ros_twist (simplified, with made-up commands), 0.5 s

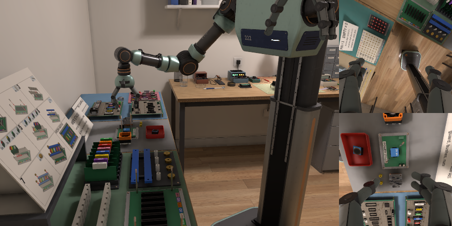R 527 -428 127, 0 0 -100, 93 -38 0, 68, tips 0 -43 146, 12 42 147, -12 42 147. L 411 363 495, 0 0 -100, 0 -100 0, 126, tips 0 75 145, 12 -74 147, -12 -74 147. Base. Camera 948 782 526, -45 -83 -33, -88 48 0

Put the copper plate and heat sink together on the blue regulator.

right_twist: {linear: {x: -0.035, y: -0.081, z: -0.120}, angular: {x: 0.01, y: 0.00, z: -0.03}}
right_gripper: {position: 0.068}
right_thumb: {thumb_x: 0.000, thumb_y: 0.000, thumb_z: 0.000}
right_index: {index_x: 0.000, index_y: 0.000, index_z: 0.000}
right_middle: {middle_x: 0.000, middle_y: 0.000, middle_z: 0.000}
left_twist: {linear: {x: 0.000, y: -0.001, z: 0.000}, angular: {x: 0.00, y: 0.00, z: 0.00}}
left_gripper: {position: 0.126}
left_thumb: {thumb_x: 0.000, thumb_y: 0.000, thumb_z: 0.000}
left_index: {index_x: 0.000, index_y: 0.000, index_z: 0.000}
left_middle: {middle_x: 0.000, middle_y: 0.000, middle_z: 0.000}
cmd_vel: {linear: {x: 0.000, y: 0.000}, angular: {z: 0.000}}
